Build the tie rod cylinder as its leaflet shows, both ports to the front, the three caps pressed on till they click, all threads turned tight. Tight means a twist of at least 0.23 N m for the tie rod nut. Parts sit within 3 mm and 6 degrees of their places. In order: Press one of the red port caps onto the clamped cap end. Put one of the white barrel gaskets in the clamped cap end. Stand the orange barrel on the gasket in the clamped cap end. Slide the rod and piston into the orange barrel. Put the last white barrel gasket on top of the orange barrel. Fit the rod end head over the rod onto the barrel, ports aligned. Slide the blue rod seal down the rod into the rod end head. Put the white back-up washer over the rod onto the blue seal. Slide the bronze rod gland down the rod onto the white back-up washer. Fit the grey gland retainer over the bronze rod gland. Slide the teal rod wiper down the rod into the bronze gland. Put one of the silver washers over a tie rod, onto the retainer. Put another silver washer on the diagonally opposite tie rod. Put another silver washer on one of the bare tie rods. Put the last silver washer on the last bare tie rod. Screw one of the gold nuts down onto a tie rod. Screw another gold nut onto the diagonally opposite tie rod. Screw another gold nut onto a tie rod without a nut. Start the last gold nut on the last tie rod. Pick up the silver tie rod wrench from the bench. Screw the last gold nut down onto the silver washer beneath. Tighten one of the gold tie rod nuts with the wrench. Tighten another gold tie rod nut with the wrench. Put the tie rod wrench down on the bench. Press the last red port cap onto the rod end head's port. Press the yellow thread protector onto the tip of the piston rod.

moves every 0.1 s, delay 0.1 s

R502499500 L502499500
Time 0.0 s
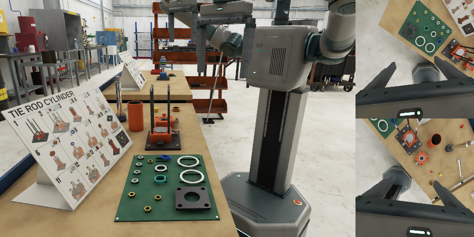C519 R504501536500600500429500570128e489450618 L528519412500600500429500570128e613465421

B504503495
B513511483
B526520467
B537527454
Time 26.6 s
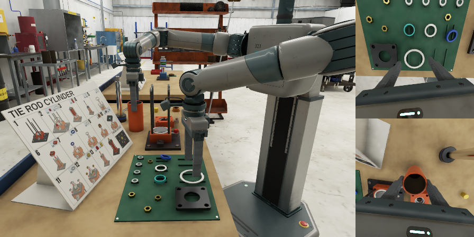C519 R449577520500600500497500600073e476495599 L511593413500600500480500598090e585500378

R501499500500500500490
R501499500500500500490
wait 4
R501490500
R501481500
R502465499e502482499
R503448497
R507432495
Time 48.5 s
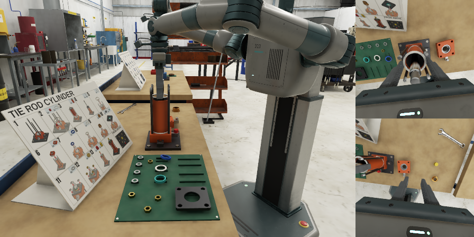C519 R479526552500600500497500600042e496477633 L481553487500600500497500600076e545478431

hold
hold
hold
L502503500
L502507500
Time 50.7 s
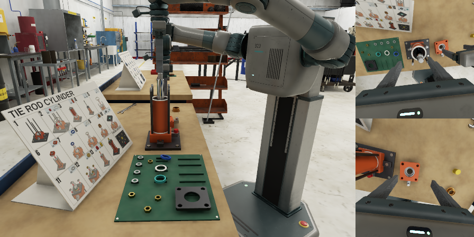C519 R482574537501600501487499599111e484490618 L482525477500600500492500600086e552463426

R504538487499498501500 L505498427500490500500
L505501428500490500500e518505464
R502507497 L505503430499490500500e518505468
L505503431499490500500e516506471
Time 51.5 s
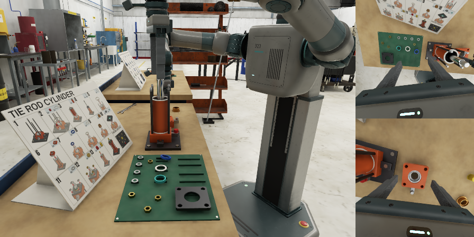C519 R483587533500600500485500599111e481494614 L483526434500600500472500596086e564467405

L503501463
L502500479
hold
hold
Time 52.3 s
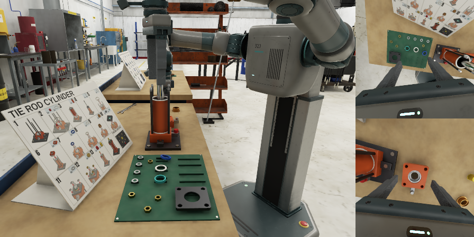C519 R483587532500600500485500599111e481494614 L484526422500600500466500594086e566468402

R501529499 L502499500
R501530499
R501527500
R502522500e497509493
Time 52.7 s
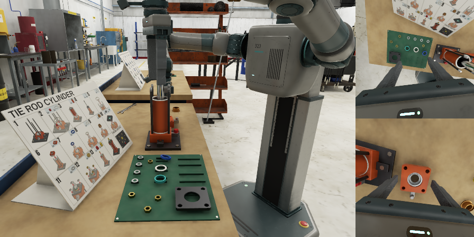C519 R483596532500600500485500599111e480499612 L483526422500600500466500594086e566468402

R502514500
hold
hold
hold
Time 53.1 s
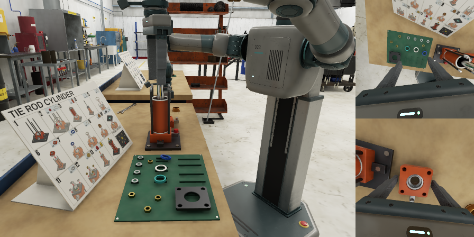C519 R483600532500600500485500599111e479500611 L484526422500600500466500594086e566468402

hold
R501499500500500500460
R501499500500500500460
R501499500500500500460
R501499500500500500490
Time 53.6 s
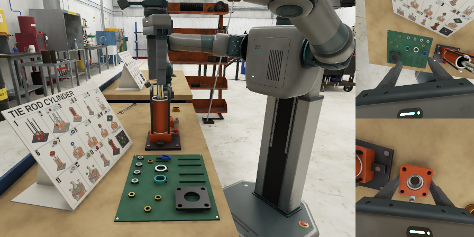C519 R483600532500600500485500599092e479500611 L484526422500600500466500594086e566468402

R501499500500500500490
R501499500500500500490
hold
hold
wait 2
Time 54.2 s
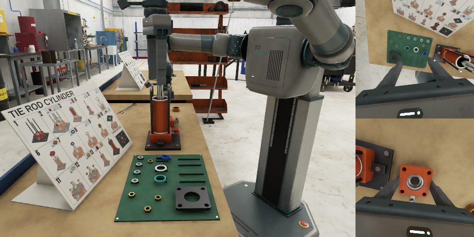C519 R483600532500600500485500599092e479500611 L484526422500600500466500594086e566468402

R501490500
R501480499
R501462496
R501444491
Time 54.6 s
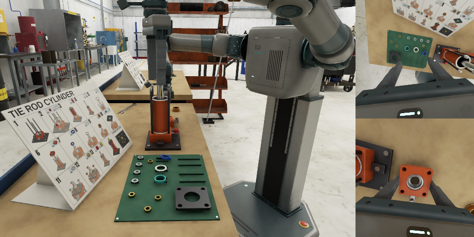C519 R483599533501600500485500599092e480499612 L483527422500600500466500594086e566468402

R501426486500501501500e503467497
R502419482e502463491
R501417479500501501500e502459487
R501418477500501501500e502459486
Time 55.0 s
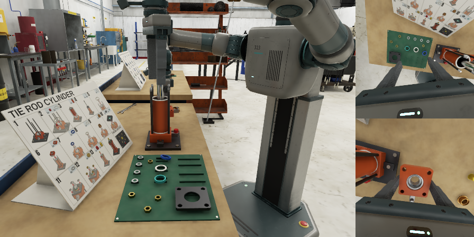C519 R483579529501600500486500599092e481488610 L484526422500600500466500594086e567468402

R500419477499502501500e503461483
R501418477e504461482
R501419477499502501500e505461482
R502421477e505462479
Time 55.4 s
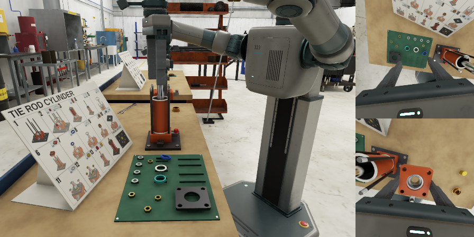C519 R483556522500600500488500599092e482477606 L483526422500600500466500594086e567468402

R502427478e505466479
R502434479500501501500e505469478
R501439478500502500500e505470476
R501443475e505471475
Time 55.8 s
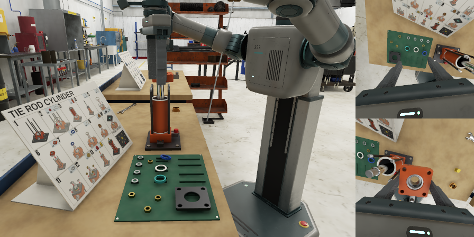C519 R483536515500600500489500599092e483467599 L483526422500600500466500594086e567468402

R501450474499502501500e504475473
R501459473500502501500e503479472
R502470468500503501500e501483466
R501479460500503501500e499486458
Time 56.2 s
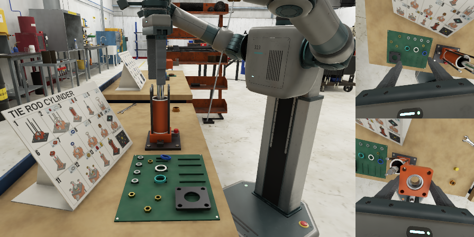C519 R482522508500600500491500600092e484460591 L483526422500600500466500594086e567468402

R501487452500503501500e498489451
R501493449500504501500e498492448
R501500456e498497455
R502504467499503500500e498501467
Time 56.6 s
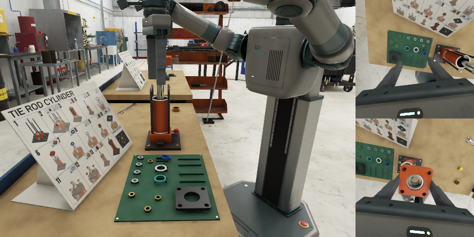C519 R482520495500600501495499600092e484457580 L483526422500600500466500594086e567468402

R502503481e498502480
Re499502489
hold
hold
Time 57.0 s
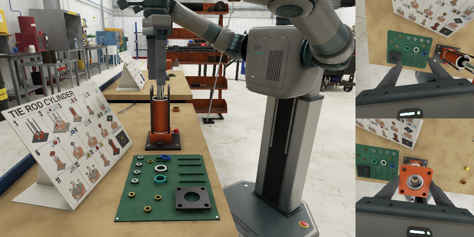C519 R482523487500600500497500600092e483457572 L483526422500600500466500594086e567468402

hold
hold
R502500500
R502507501e497505497
R502515501e495509497
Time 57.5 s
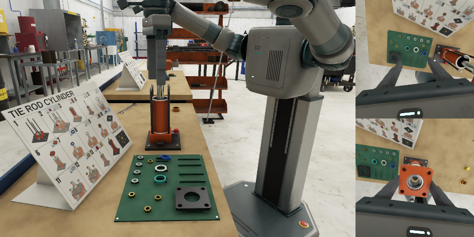C519 R482524487500600500497500600092e483458572 L483526422500600500466500594086e567468402

R502519501e494511497
R502522501e494512496
R503523500e494513496
R503523500e494513495
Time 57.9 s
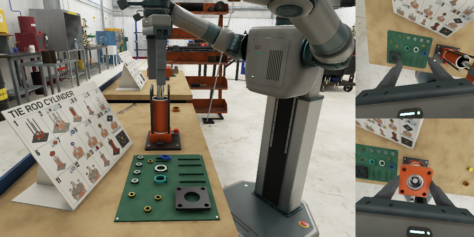C519 R482531487500600500497500600092e481461572 L483526422500600500466500594086e567468402

R502523500e495512495
R501525500e494514495
R501527500e494516495
R502527500e494516494
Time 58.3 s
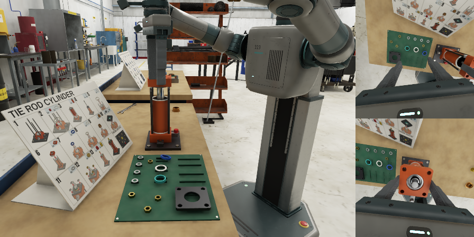C519 R482541487501600500497500600092e479466572 L483526422500600500466500594086e567468402

R501527500e495514493
R501520499e496511494
R501515500e496511496
R501507499e498506496
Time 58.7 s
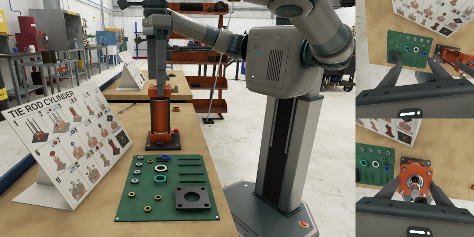C519 R482551487501600500497500600092e478470571 L483526422500600500466500594086e567468402

Re499504496
hold
hold
hold
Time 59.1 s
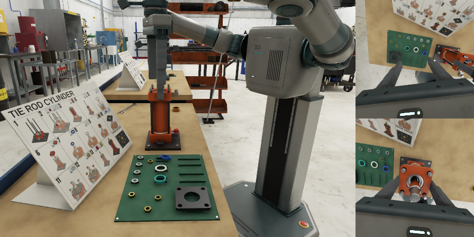C519 R482553487500600500497500600092e477471571 L484526422500600500466500594086e566468402

R501500500500500500514
R501496500 L502502500
R501481500 L503514505499501501500
R502464501e506483500 L505530510498503502466
R502444501e510474502 L506545516498505503500
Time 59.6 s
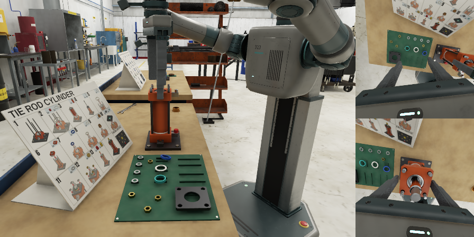C519 R482552487500600500497500600106e477471571 L484527422500600500466500594086e567469402

R503431503500499500460e513468503 L507554520498506503500
R504433511500500500460 L508559522498506503500
R505443522501500500460 L507561523497506503500
R507462540 L508562523497506503500
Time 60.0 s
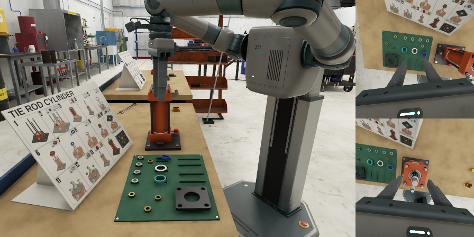C519 R482531488500600500497500600064e482460575 L485546428496600497472502596052e567477397

R509480557 L507562523497507504500
R510498568500500500500e506508564 L507562523497507504500
R511512571e507516568 L508562523497507503500
R511524568e507523565 L508561524497507503500e489529505
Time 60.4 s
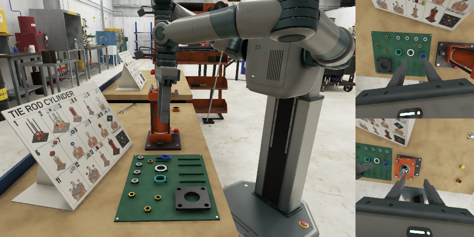C519 R485525505500600500497500600060e484460593 L487565435492599493479505598052e564486397

R510532564e507528560 L508561523497506503500e488529507
R510537559 L507557521498506503500
R509539556 L506550518498505503500
R510541554 L505535512
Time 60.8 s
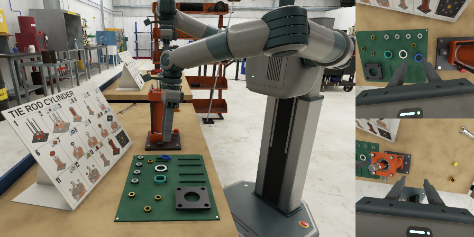C519 R487535525500600499497501600060e487470613 L489585442489599491485508599052e561495399

R510541554 L504518507499502501500
R510541553
R510540553
R509540553e525538548
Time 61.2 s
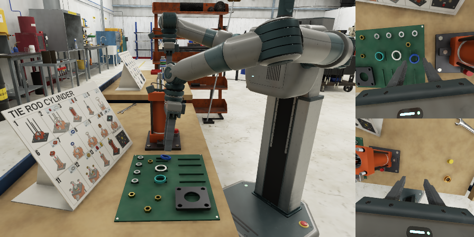C519 R490548542500600499497501600060e492482629 L490591445488599490488509599052e560497399

R509541553e530537549
R509540553
R509540553
R509540553 L501499500
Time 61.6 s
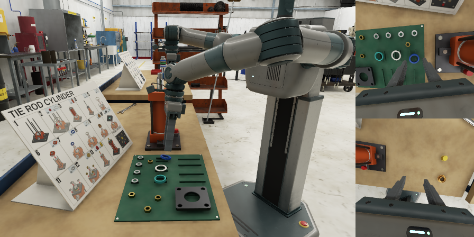C519 R492560557500600499497501600060e500491642 L490591445488599490488509599052e560498399

R509541553
R509541553
R510541554
R509540554
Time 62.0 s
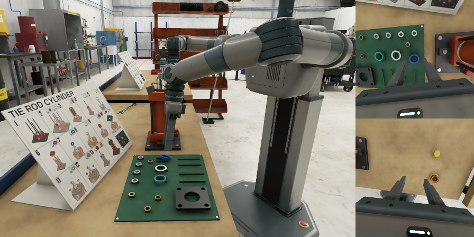C519 R494575576500600499497501600060e519508659 L490591445488599490488509599052e560498399

R509539553
R508537549e554528525
R508533544e548523519
R506523530e533516512
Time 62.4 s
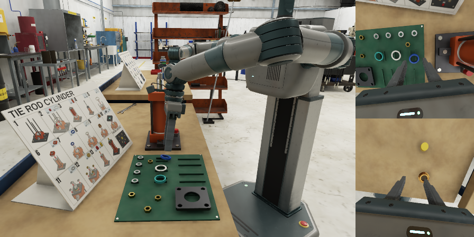C519 R497587592500600499497501600060e537518669 L490591445488599490488509599052e560498399

hold
hold
hold
hold
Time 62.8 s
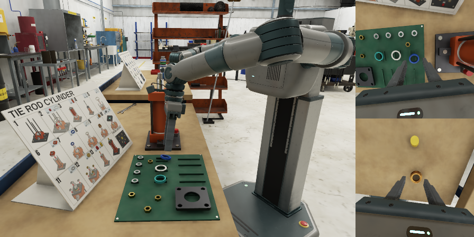C519 R498592597500600500497500600060e541520670 L490591445488599490488509599052e560498399

hold
L501509498492500507500
L500519497485500512500
L499525496485500512500
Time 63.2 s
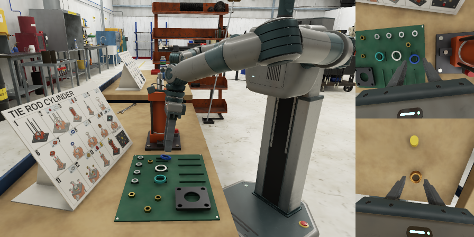C519 R498592598500600500497500600060e542520670 L490594444483597484487514598052e559498401

L497523496490500509500
L498516496495500505500
L499509497498500502460
L500503499499500501460
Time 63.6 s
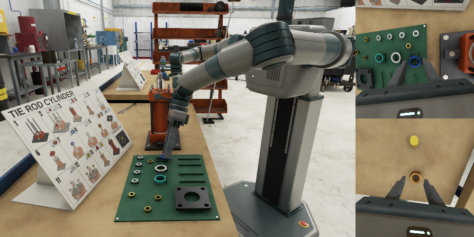C519 R498592598500600500497500600060e541520670 L489600443476594475486522597040e557500403

L501499500500500500460
hold
hold
hold
L501483500
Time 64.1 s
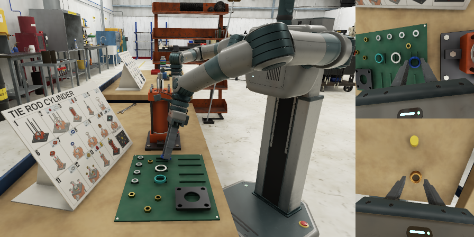C519 R498592598500600500497500600060e541520670 L489600443476594475486522596039e557500403

L501466500
L501444500
L502432499
L501423501
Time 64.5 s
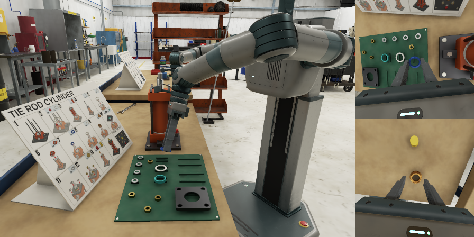C519 R498592598500600500497500600060e542520670 L489587443476594475486522597039e559492402

L501420503e510450503
L499420511502500498500e507452509
L498422521504499496500
L497427532505499494500
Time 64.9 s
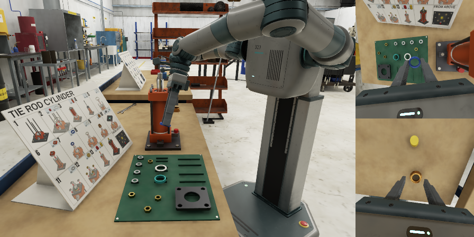C519 R498592598500600500497500600060e542520670 L488562446477594477486521597039e562477403

L495430540507500493500
L494432545507500493500
L494433548508500493500
L494435551509500492500
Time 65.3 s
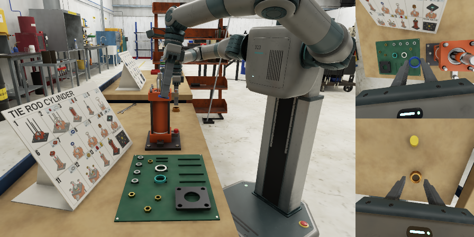C519 R498592598500600500497500600060e541520670 L486541459485597483487515598039e559467412

L493440554510500492500
L492453558510500491500
L492469558510501491500
L493488551509501492500e478504543
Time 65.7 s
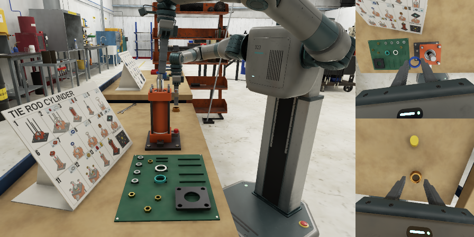C519 R498592598500600500497500600060e541520670 L483525476494600494488505599039e553463426

L495501540507500494500
L498506524
L500504512
hold
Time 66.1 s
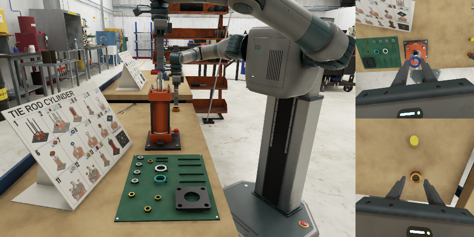C519 R498592598500600500497500600060e541520670 L482525487500600500488500599039e549464434

hold
hold
L501506500
L501514500
L501522500
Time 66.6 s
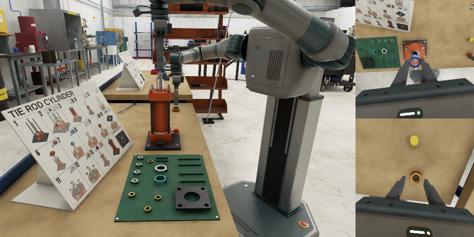C519 R498592598500600500497500600060e541520670 L482526487500600500488500599039e549465434

L501526500
L502528499
L502529500
L502531500
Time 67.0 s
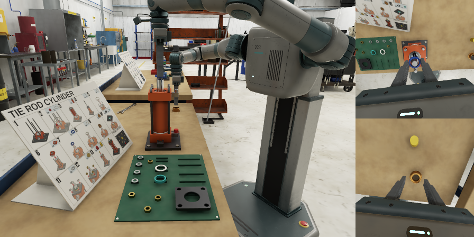C519 R498592598500600500497500600060e541520670 L481533487500600500488500599039e548469433

L502534500
L501531500
L501525500
L501515500
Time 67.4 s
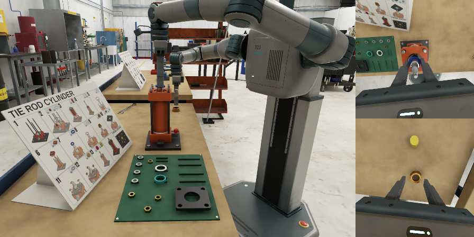C519 R498592598500600500497500600060e541520670 L482545487500600500488500599039e546475431

hold
hold
R501499500
hold
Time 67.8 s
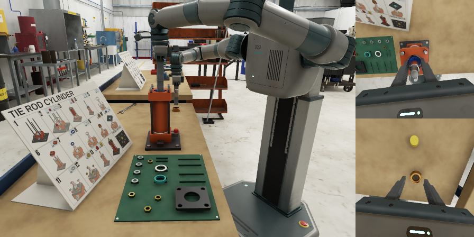C519 R498592598500600500497500600060e541520670 L481547487500600500488500599039e546476431

hold
L502500499500500500510
L502496499500500500509
L502481500
L502462499
L502444496
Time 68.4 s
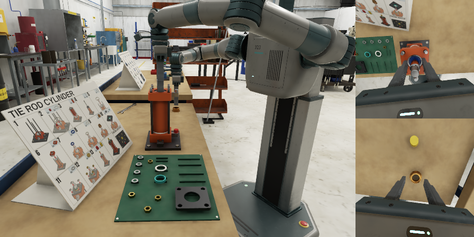C519 R497592598500600500497500600060e541520670 L481545487500600500488500599048e546474431

L503436491500500500504e509468507
L503446478e512473498
L504464464
L505491451
